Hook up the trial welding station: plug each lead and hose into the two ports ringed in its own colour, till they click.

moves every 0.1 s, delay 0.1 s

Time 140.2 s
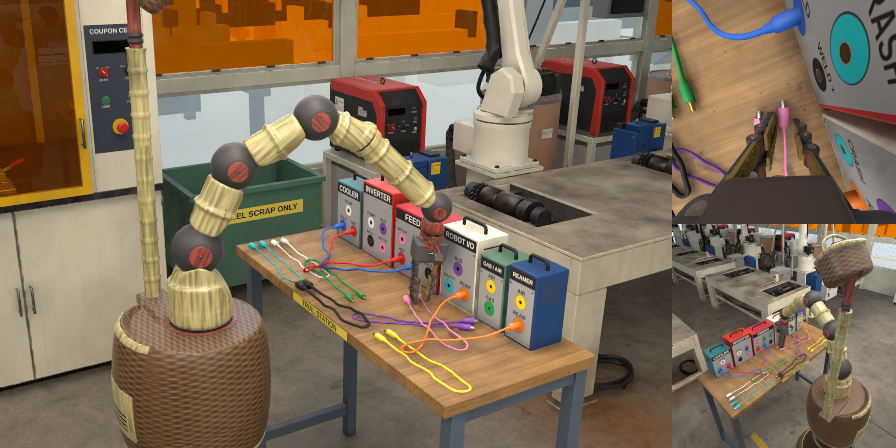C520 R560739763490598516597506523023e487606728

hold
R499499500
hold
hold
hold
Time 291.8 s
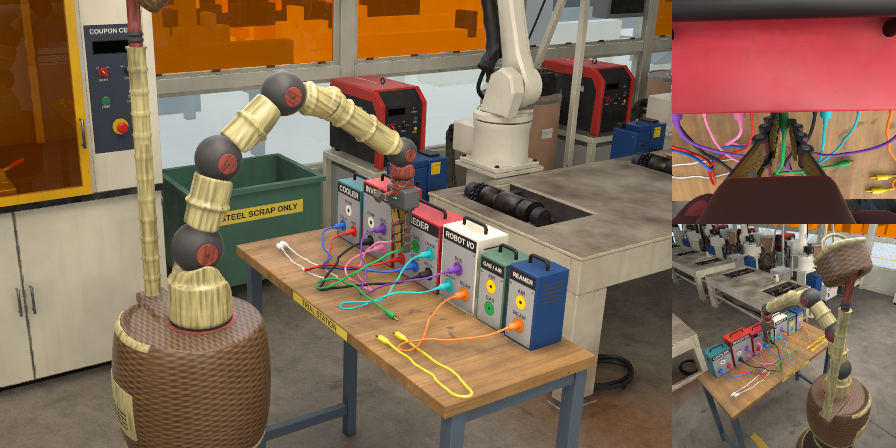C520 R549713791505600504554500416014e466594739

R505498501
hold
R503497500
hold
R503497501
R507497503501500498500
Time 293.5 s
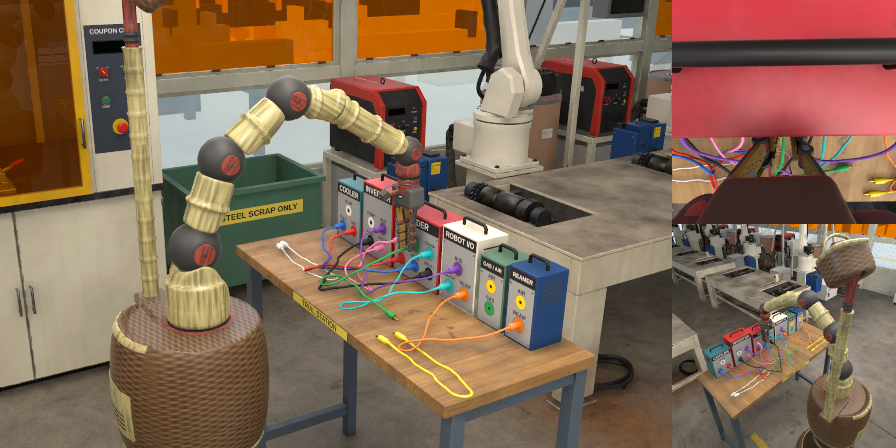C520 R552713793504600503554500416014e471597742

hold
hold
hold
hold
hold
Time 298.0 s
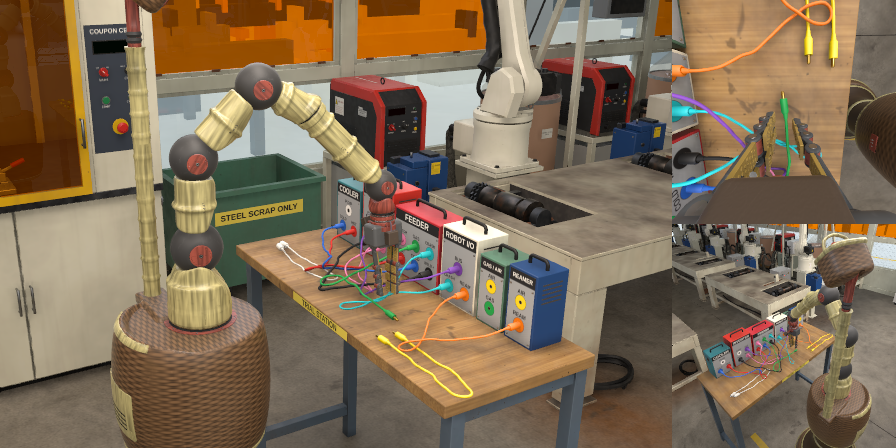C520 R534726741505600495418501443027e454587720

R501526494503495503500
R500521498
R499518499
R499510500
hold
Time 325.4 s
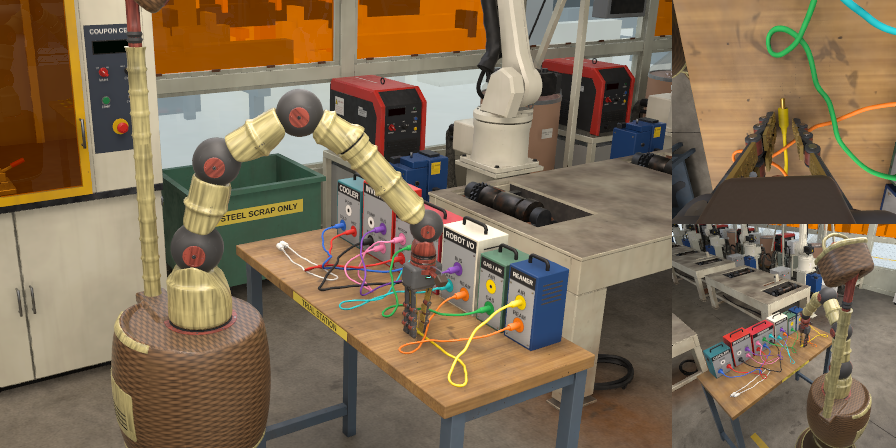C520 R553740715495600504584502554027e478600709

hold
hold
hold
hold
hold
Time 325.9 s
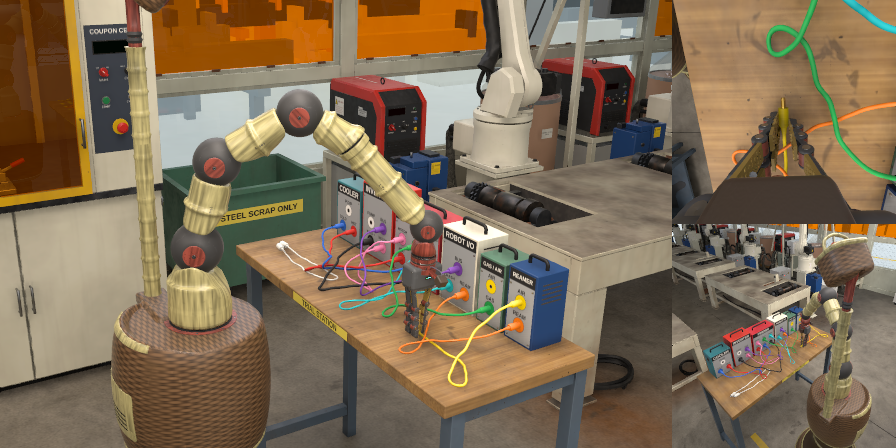C520 R552740715495600504584502554014e478600709

hold
hold
R499497501
R499486500
R500474499
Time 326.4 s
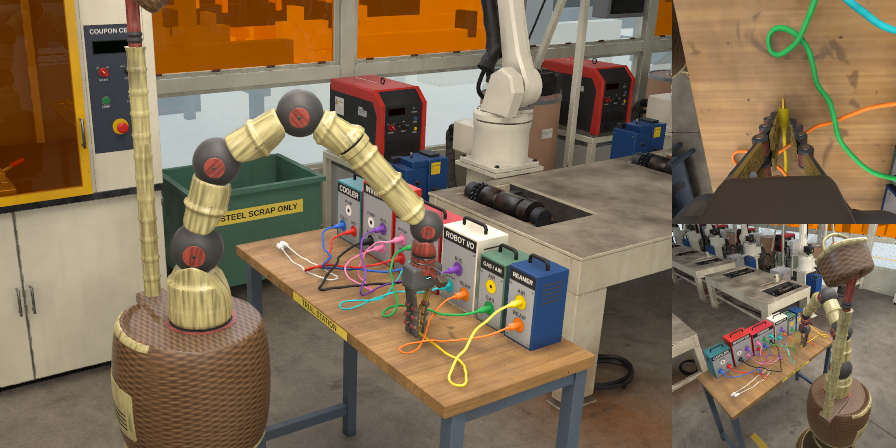C520 R553740715495600504584502554014e478600709

R500466498
R499469499
R499480500
hold
R499499500
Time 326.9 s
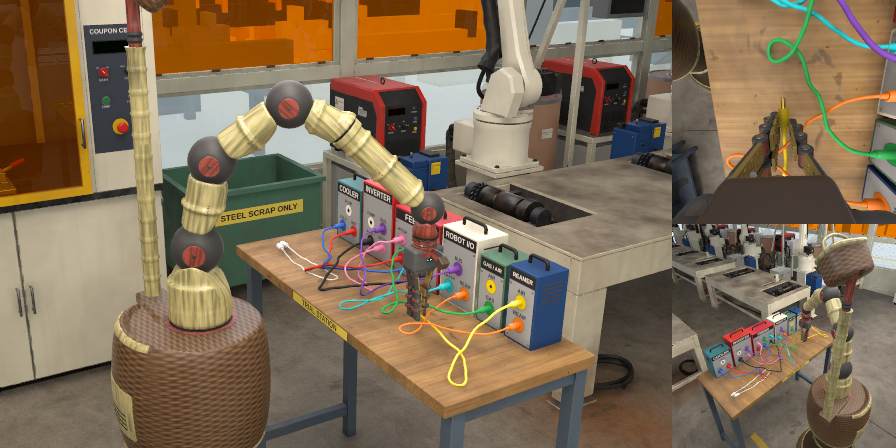C520 R553727715496600504584501554014e472594709

hold
hold
R494495498500502500500
R490491495500505500500
R485486491500509499500
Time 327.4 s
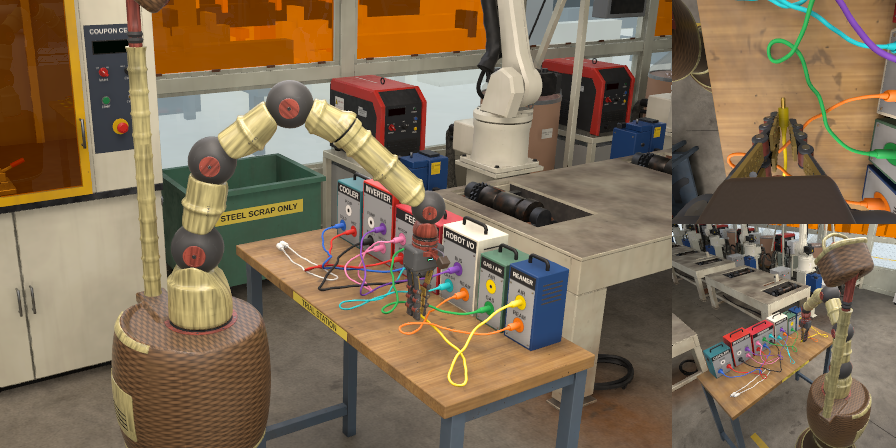C520 R552727714495600504585502552014e470593708

R480483488500512500500
R474480485500516500500
R470479483500518500500
R467478481500519500500
R467478481500519501500
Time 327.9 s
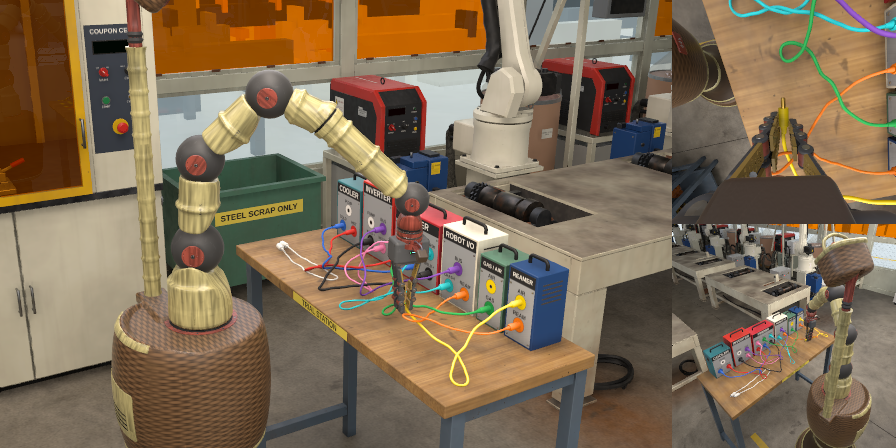C520 R542719708498600506595500532014e459587706

R471480482500520501500
R476482484500520501500
R485484488500519501500
R495486492499519501500
R507489498499520500500
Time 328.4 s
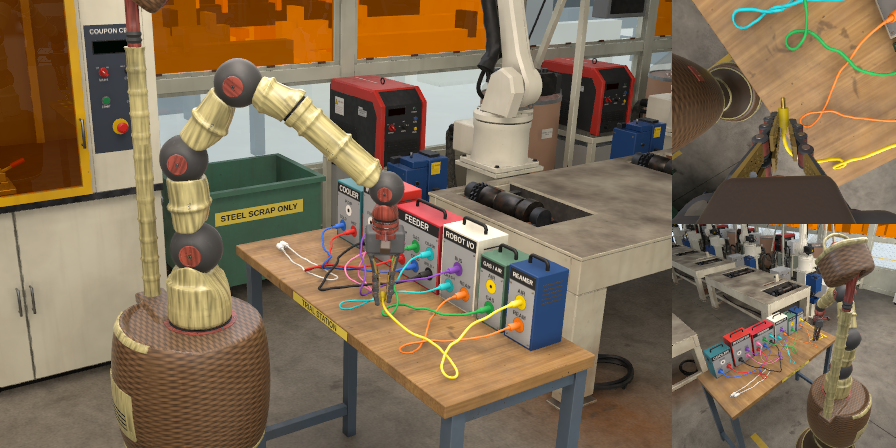C520 R529710699500600507600501498014e443582704

R518492504500520500500
R528494508500519500500
R534496510500519500500
R538497512500520499500
R539497513500520499500
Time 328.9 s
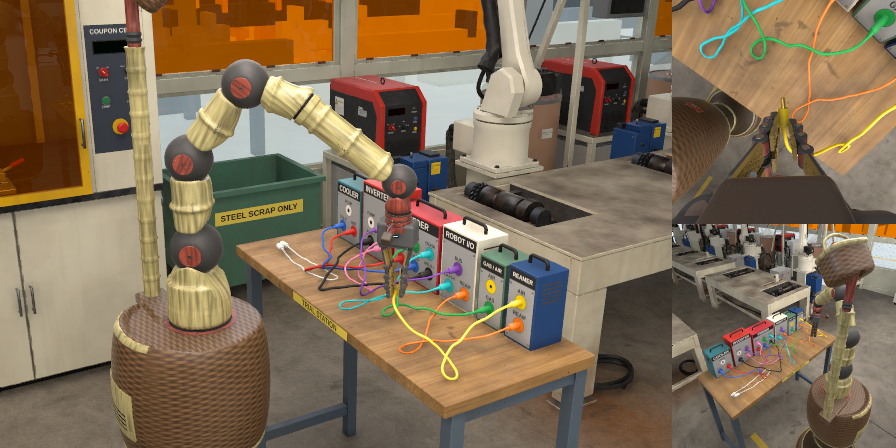C520 R540707701501600506593501464014e450583704

R539497513500519498500
R539497513500519498500
R539498514500520499500
R540499514501520499500
R540502515500518499500
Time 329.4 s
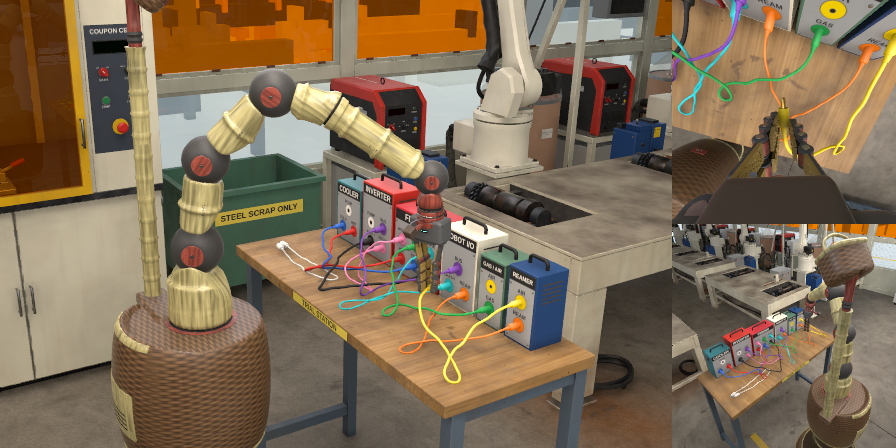C520 R561707707503600504575501434014e465588706

R538506514500515499500
R534508514500512499500
R530509514500509499500
R524509513500506499500
R520509511500504499500
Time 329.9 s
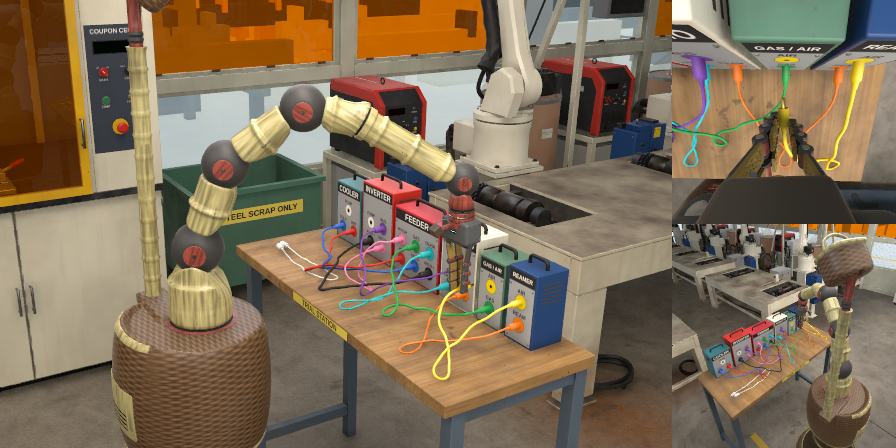C520 R580710715504600503556500417014e481597709

R514505509
R509501507
R504499504
R502498502
hold
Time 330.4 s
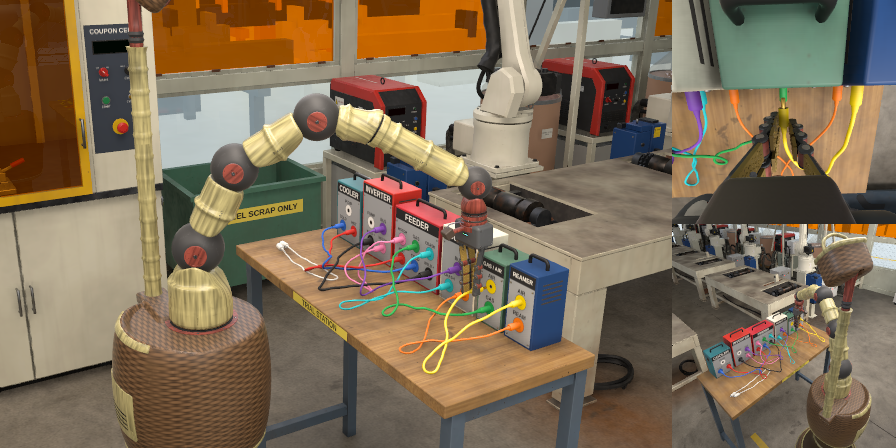C520 R588714719505600503553500415014e487602711

R500498501
hold
hold
R498498500
hold
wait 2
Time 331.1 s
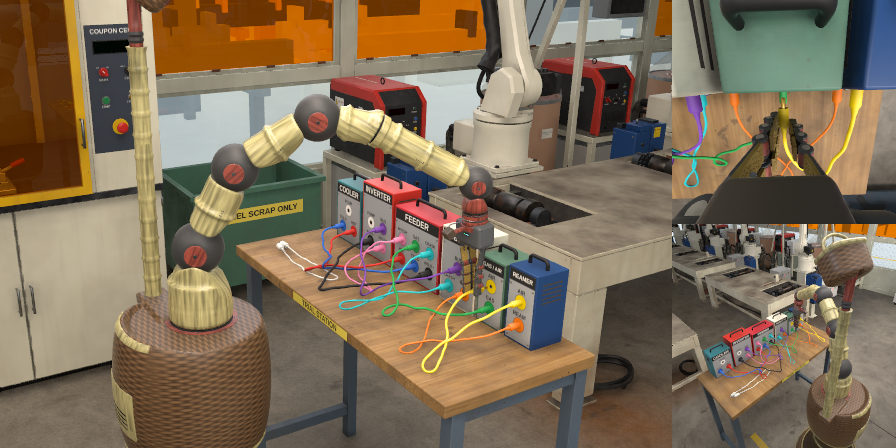C520 R588714719505600503553500415014e488603711

R503498503
R507497506
R509498507
R508498506500500499500
hold
R501497501
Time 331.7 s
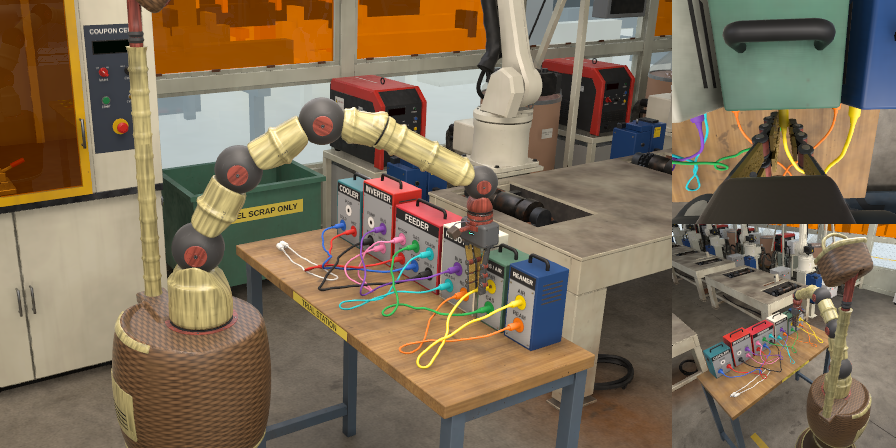C520 R592714721505600503553500415014e490605712

hold
hold
R505496503
R510495506501500498500
R514494508501500497500
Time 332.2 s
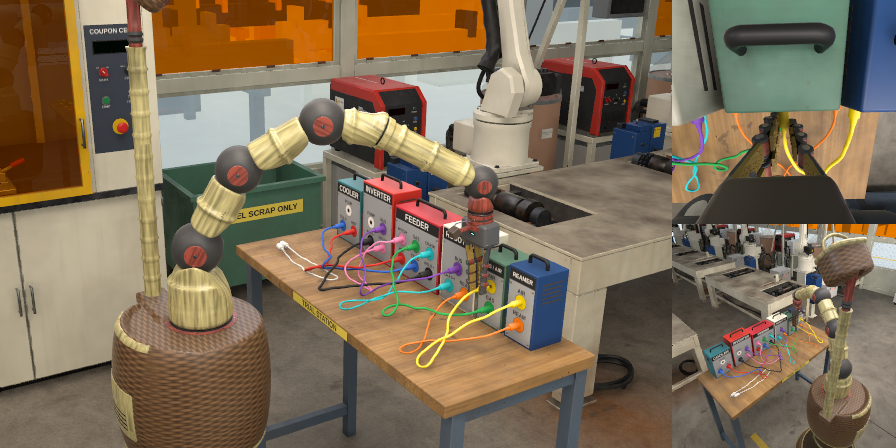C520 R592714721505600503553500415014e491606712

R514493507501500496500
R514492507
R513491506501501495500
hold
hold
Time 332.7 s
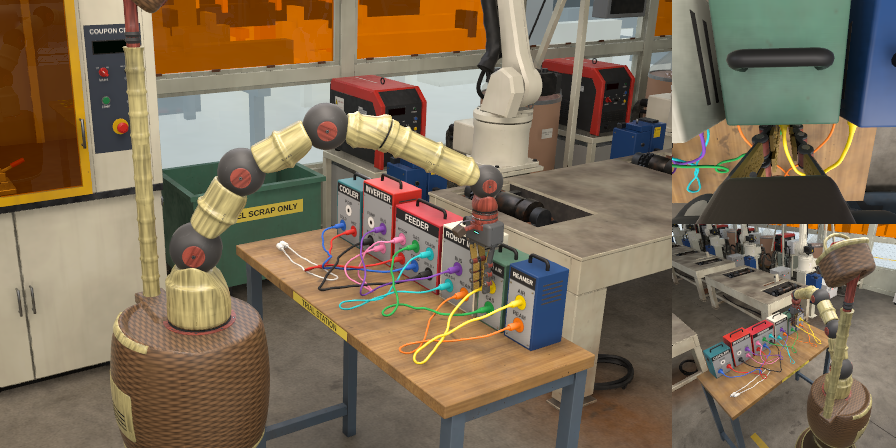C520 R594714723504600503554500416014e494608713

R503495502501501497500
R495499499500501499513
R493500498
hold
hold
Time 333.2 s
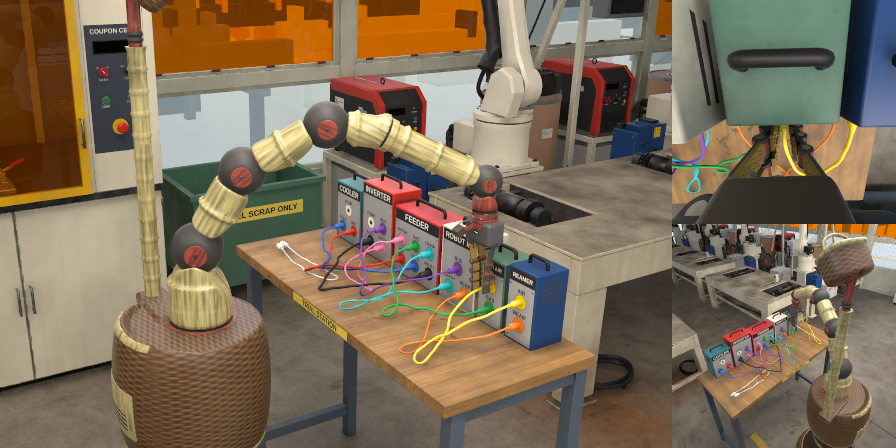C520 R594714723504600503553500415014e493607713

hold
R497497500500500500500
hold
hold
R491476499500499500500
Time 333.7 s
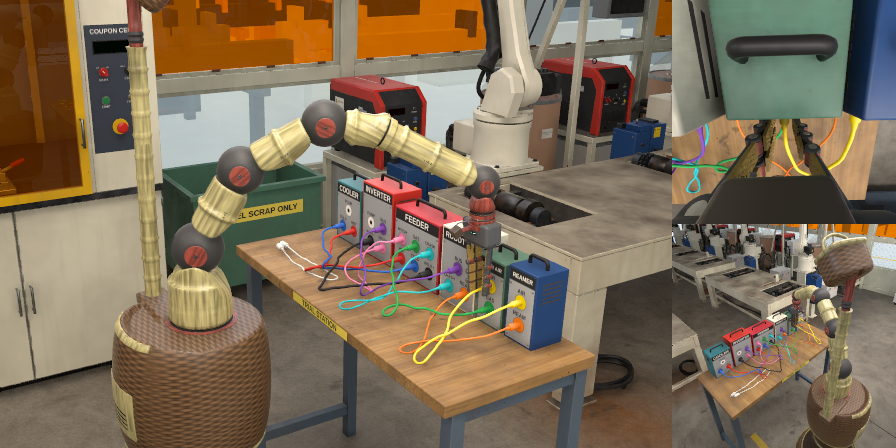C520 R593714722504600503553500415027e492606713

R482457499500498500500
R467457508500495499500
R454479520500491500500
R450495531500488501500
R453500536500488501500
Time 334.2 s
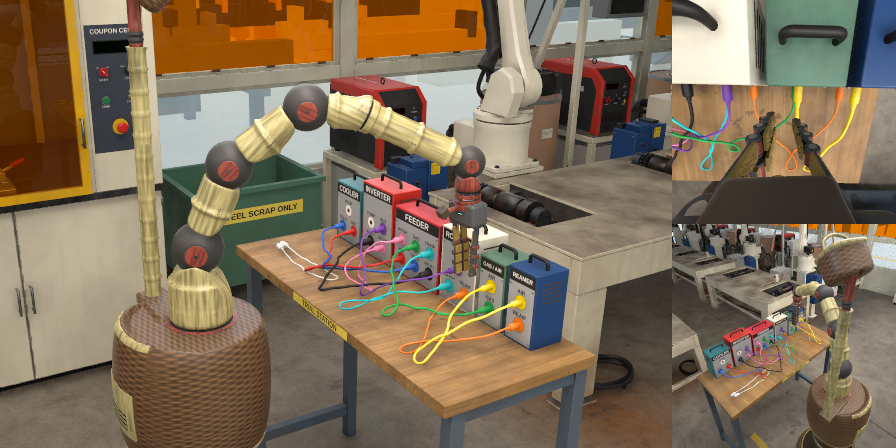C520 R579701727505600503561500421027e476594714

R455503539500488501500
R456503541501488501500
R457502543501487500500
R458502543501487500500
R459502543500488501500
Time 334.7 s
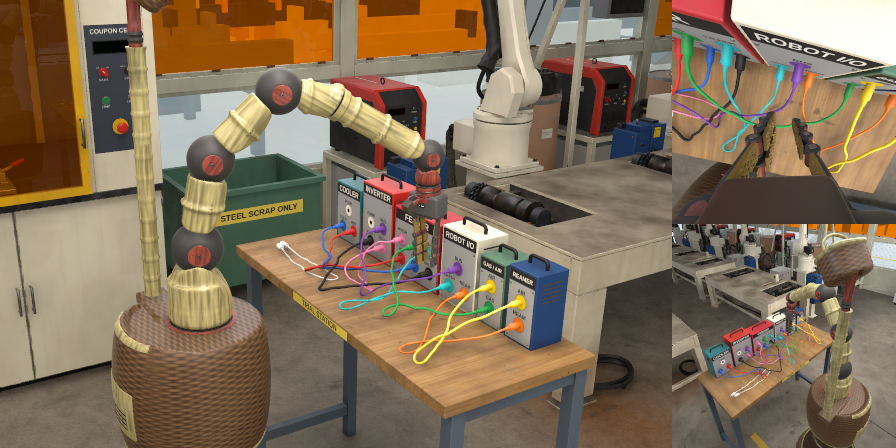C520 R559703745504600504575500434027e464588719

R459503543501488501500
R460502544501488501500
R459502543501488501500
R459502543501488501500
R459503542501487501503
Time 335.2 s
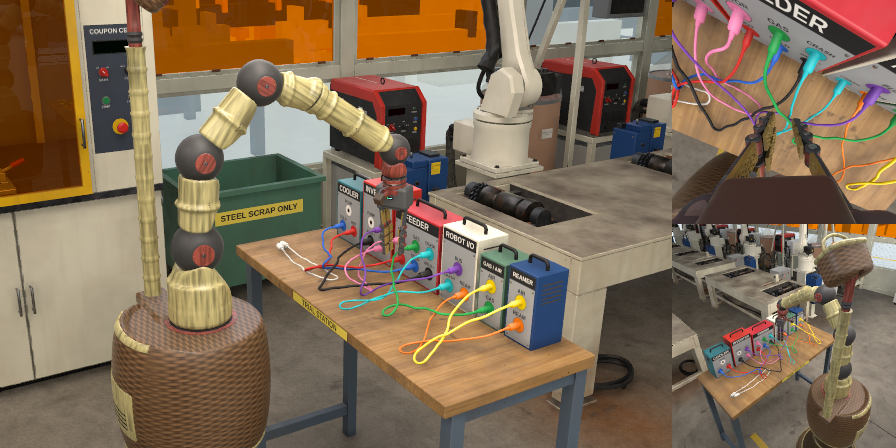C520 R538705768503600505588500452027e453585725

R459502542501487501500
R459502542501488501500
R460502543501488500500
R460503543501488500500
R460503543501488501500
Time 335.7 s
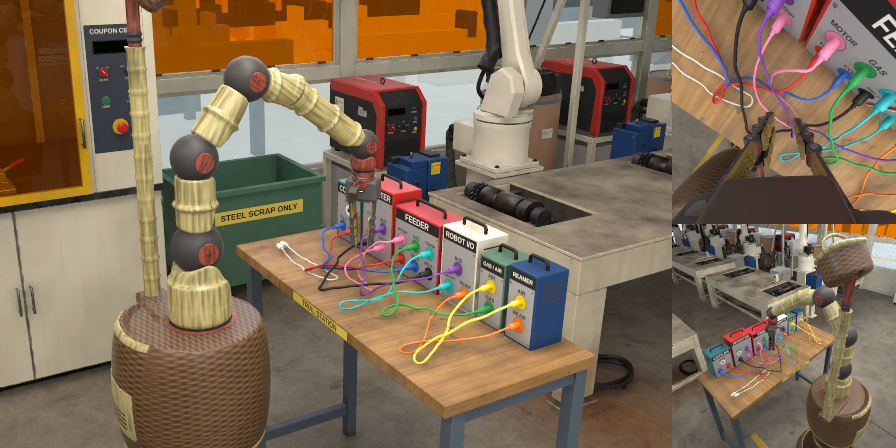C520 R517707790501600505596500472030e445584730

R459502542501488501500
R459502542501487501500
R459502542501487501500
R460502543501488501500
R460502543501488501500
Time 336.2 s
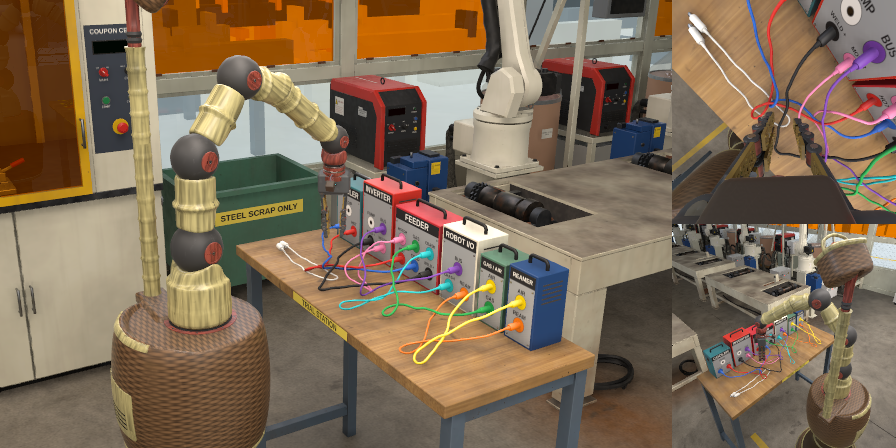C520 R497709812500600505600500494030e440585738

R460503543502488501500
R460502542502488501500
R460502542501488501500
R459502542501488501500
R460504542501488501500
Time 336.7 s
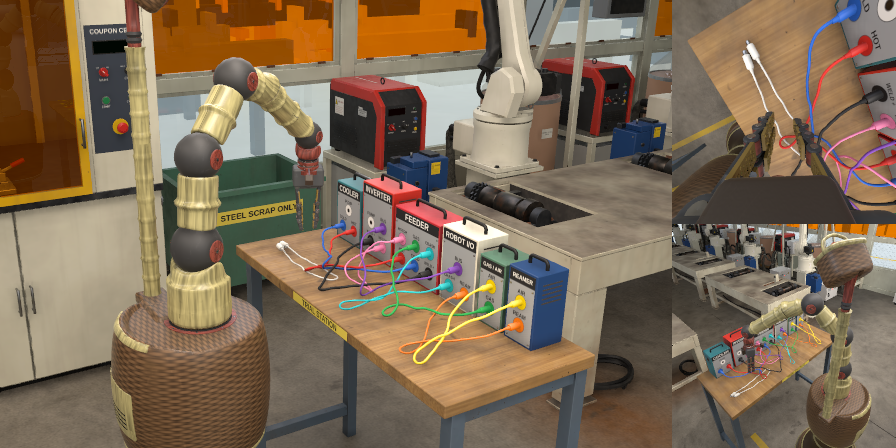C520 R476711834498600506599501515030e437588749

R462504539501488501500
R467503533501490501500
R473502526501492501500
R482501518501495501500
R489500510501497501500
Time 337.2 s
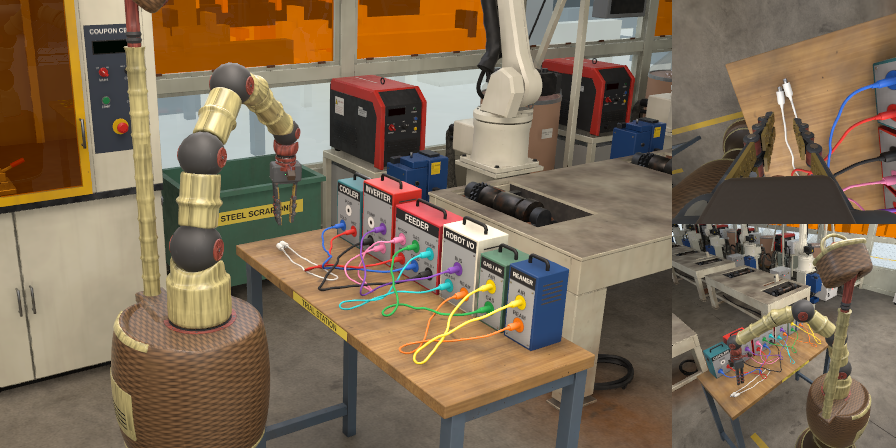C520 R458714853497600505594502533030e433593761

R495499504501498500500
R498498500501499500500
hold
hold
hold
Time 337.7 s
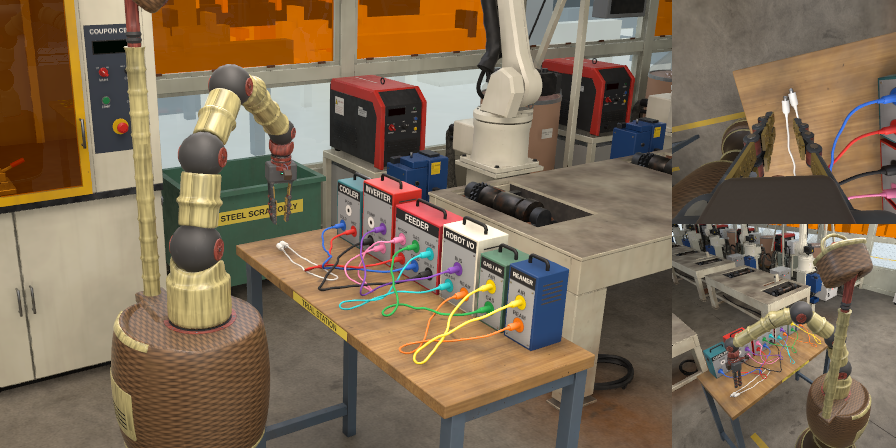C520 R455714856496600506593502536030e432594763

hold
hold
R501498498
hold
R501498498
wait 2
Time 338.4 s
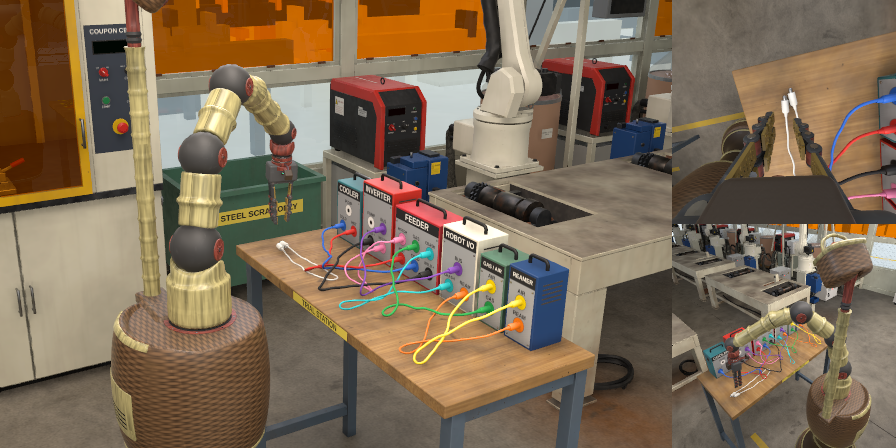C520 R456714856496600506593502536030e432594763

R502511494499499500480
R504523490499499499500
R505532488498498499500
R504530489498498499500
R504529489498498499500
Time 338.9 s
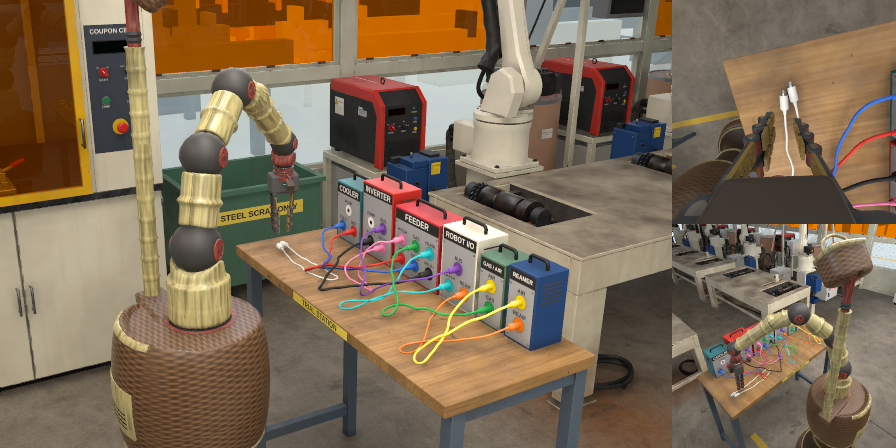C520 R458726852497600503592502538027e434597767

R504527490498498499500
R502517492499499499500
hold
hold
hold
